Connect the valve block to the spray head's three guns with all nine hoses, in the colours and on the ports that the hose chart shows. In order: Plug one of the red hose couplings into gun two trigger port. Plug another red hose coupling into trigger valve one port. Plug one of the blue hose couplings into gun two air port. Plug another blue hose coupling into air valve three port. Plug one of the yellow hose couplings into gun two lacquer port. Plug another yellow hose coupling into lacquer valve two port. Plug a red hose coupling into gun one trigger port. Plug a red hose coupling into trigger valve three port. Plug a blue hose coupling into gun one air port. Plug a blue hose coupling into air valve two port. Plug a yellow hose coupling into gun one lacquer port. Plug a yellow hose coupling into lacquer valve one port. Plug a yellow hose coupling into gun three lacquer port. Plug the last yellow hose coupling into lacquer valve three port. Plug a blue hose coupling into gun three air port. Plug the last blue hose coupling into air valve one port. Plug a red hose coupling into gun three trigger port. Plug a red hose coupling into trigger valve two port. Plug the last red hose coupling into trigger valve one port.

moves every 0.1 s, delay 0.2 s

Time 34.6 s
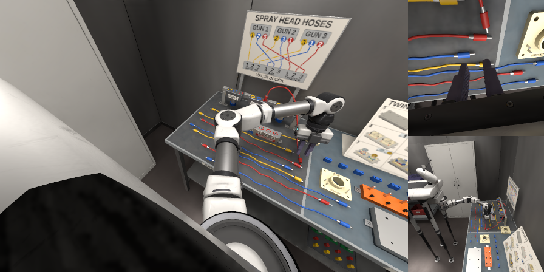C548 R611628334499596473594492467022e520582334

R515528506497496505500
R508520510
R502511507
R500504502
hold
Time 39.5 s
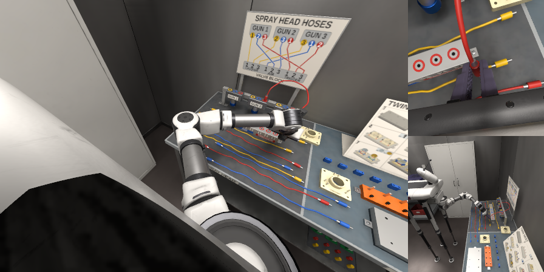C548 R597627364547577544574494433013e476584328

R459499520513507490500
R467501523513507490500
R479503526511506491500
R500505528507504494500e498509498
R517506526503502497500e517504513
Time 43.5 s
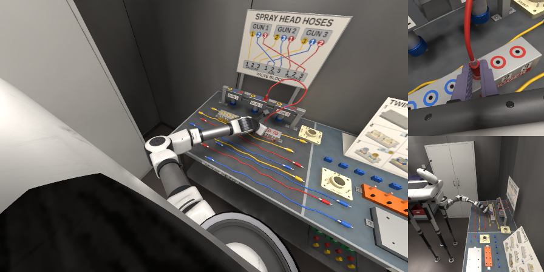C548 R584634387568550553561500421013e461599318

R499500500500500500509
hold
hold
hold
hold
R499501498
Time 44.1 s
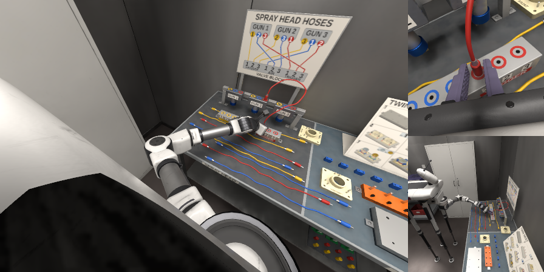C548 R584634388569550553561500421022e461599318

R492498492
R482494486
R474490478500500503500
R472489474499501506500e475476486
R481489476498502511500e487461497
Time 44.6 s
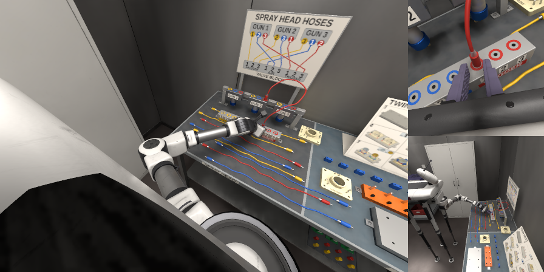C548 R578632383568550553561501421022e457599316

R492491482497502516500
R500493486496502518500
R502493489496503518500
R499493490496504518500
R495494490496504518500
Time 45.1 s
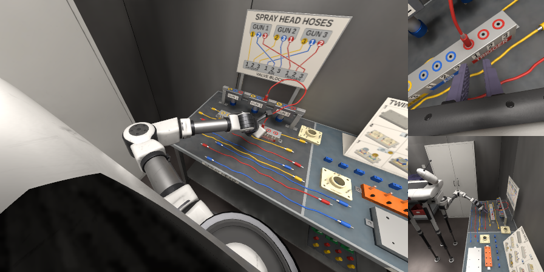C548 R572627373555568549557512419022e453580315

R488496489495505518500
R481497488495507517500
R470498488494508515500
R461499488493510514500
R455501489493511513500
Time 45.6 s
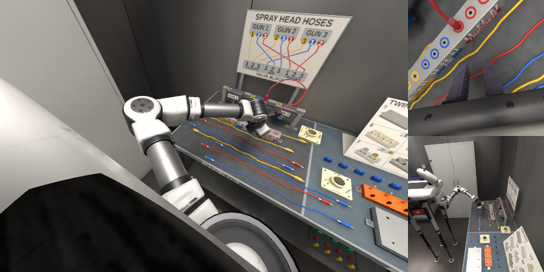C548 R566625367535586538543522412022e460560318

R453503491494512512500
R457504494495512512500
R463504497496512513500
R469504499496512514500
R474504501497512514500
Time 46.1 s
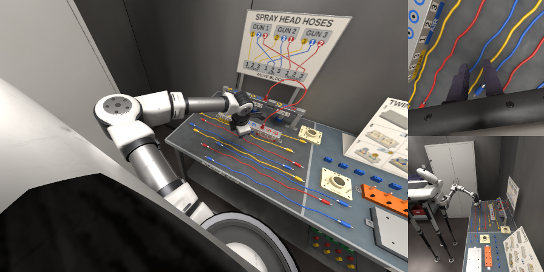C548 R543626362519595523518520404022e452554310

R477503502498512515500
R479503503499512515500e507497505
R482503503499511514500e506505507
R484504504499511514500e507502507
R485503505500512514500e511494506
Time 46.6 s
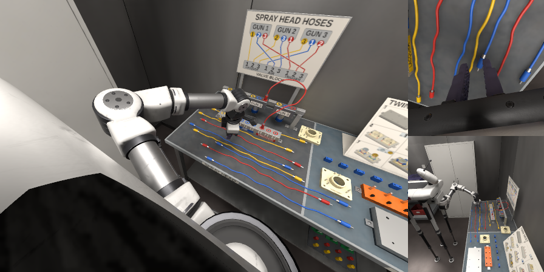C548 R529628363498598518491517402022e453550310

R486503505500512515500e511493506
R486503505500511515500e510501508
R487504505500511514500e508509509
R488507505500511514500e508505508
R489508504500512514500
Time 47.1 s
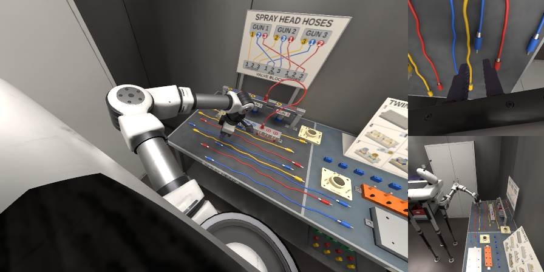C548 R521630366476595520467511406022e458550313

R492512502500511514500
R496517500500509512500
R501519499500506507500
R504518497500503503500
R504510497
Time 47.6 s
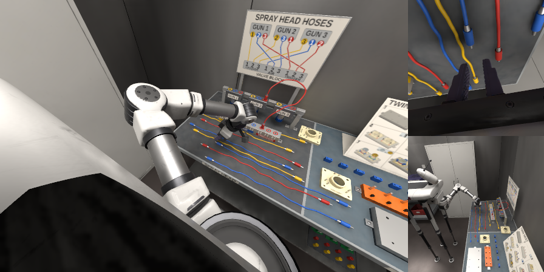C548 R518638367458587527447501415022e465552319

hold
R500500500
hold
R501501500500500500497
R505506499500503500500
R508512498499505500500
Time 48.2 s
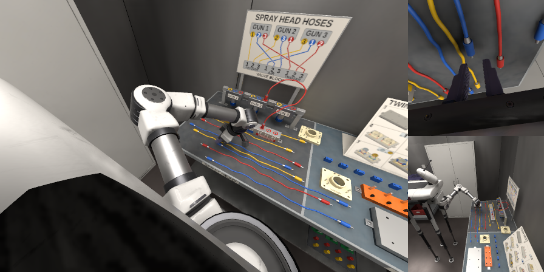C548 R519640366458587527447501415022e466554320

R507515497499505500500
R504514498500503500500
R502512499
R501511499500501500500
hold
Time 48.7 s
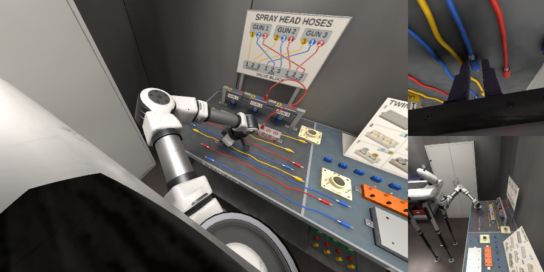C548 R521647365460587529441500419019e467557322

R500502500
hold
R500501500500500500481
hold
hold
hold
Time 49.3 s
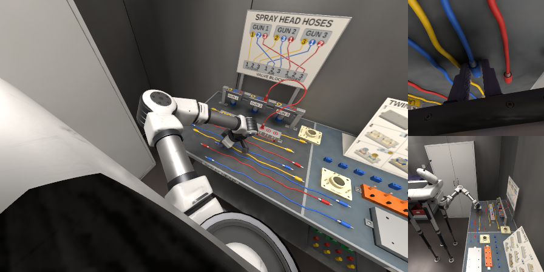C548 R522649365460587530441500420019e468558322

hold
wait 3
R499488501499500499500
R499476503498499497500
R501473505496499491500
R504478506494499486500
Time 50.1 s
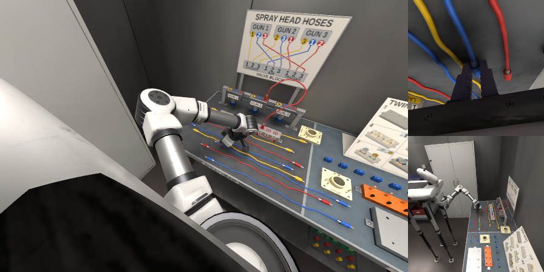C548 R521645365461587529441500420013e467557322

R505484508493499483500
R507488508492499482500
R508490508492498482500e481517491
R510490509492498482500
R513487511493498482500
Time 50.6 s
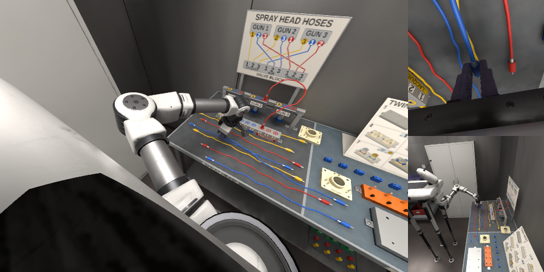C548 R524636369486597517443506418013e457556315

R516483514493497482500
R519481516493495483500
R522478518493495483500
R525475519493495483500
R526473521492494483500
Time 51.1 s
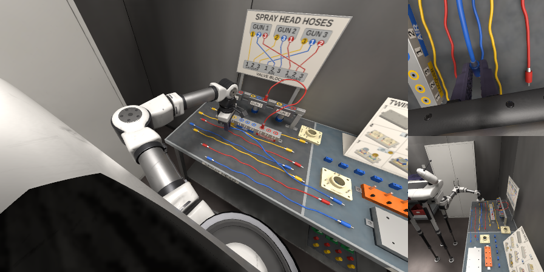C548 R534625377520598503453512413013e454566315

R528472523493493483500
R528471524493492484500
R527472525493491484500
R526474527494491484500
R523478528494491484500
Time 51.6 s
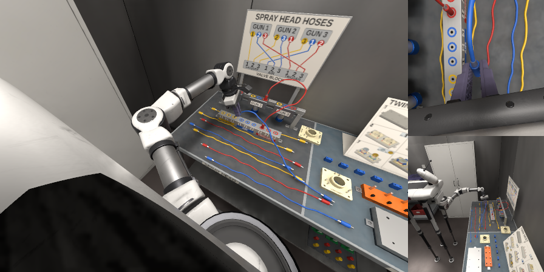C548 R547612388546588494467511406013e462570321

R521481529495490484500
R518485530495489484500
R516489531495489485500
R514492532496488485500
R514495532496487486500
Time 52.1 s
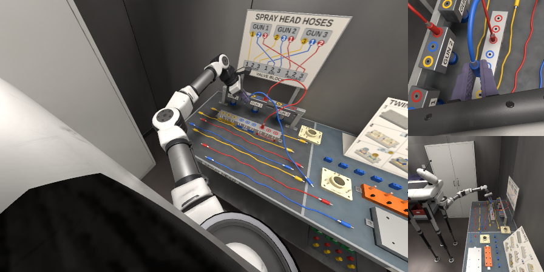C548 R559601406573569497489507401013e475577328

R518498531496488487500
R525499529497490488500
R533503521499493492500
R536505513499496496500
R532504506
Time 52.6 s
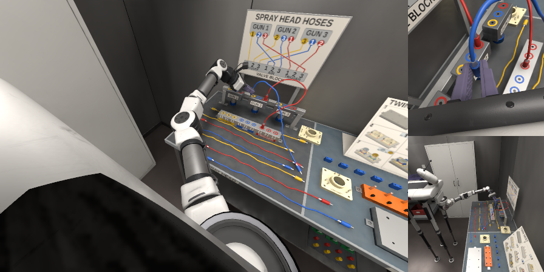C548 R568599420585552507508500400013e485581331

R524503503
R513502501
hold
hold
hold
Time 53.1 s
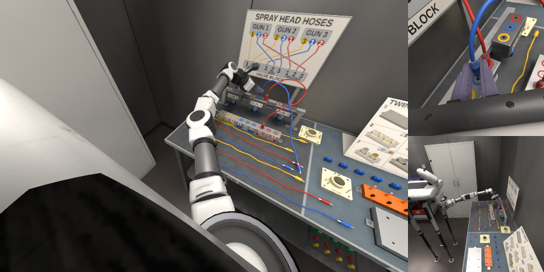C548 R581601422586550509510500401013e497582334

R500500500
hold
hold
R501503502501500499500
R501508504
R501510504
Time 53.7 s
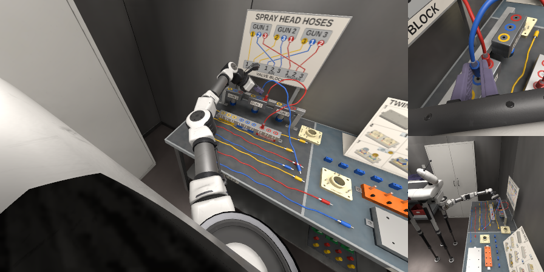C548 R581601423586550509510500401013e497582334

R501509502500500499500
R500508500
R500508500
R500508501
hold
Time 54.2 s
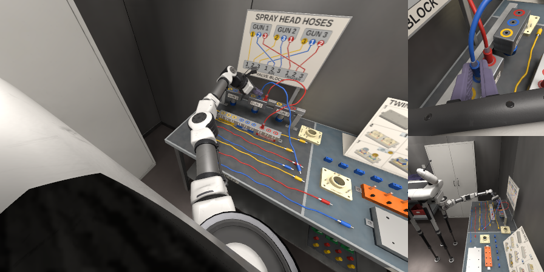C548 R581605424587549509510500401013e499584334

hold
hold
R500506500
R500509500
R500511500
R500514500
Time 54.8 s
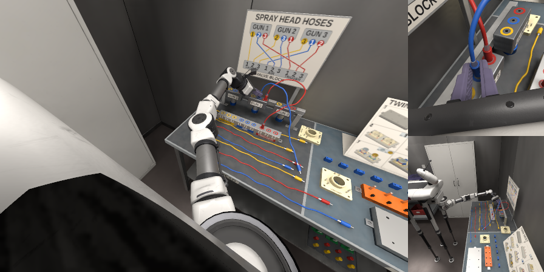C548 R581607424587548509510500401013e499585334

R500516500
R500518501
hold
hold
R500506500
